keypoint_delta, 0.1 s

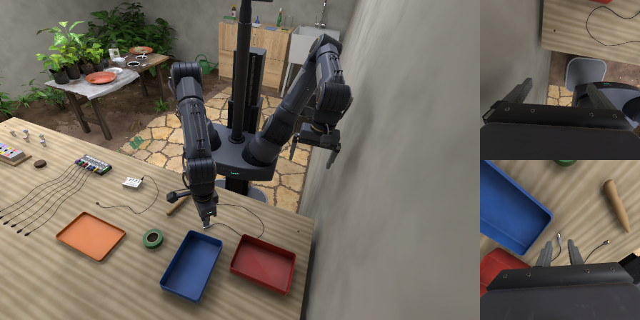R -76 653 429, 0 100 0, -44 -1 90, 30. L 262 479 551, 0 100 0, -96 0 29, 110. Camera 1515, 4 67 74, 100 -7 0

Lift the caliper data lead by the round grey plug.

R500504500499500498501500499 L500500500500500500500500500
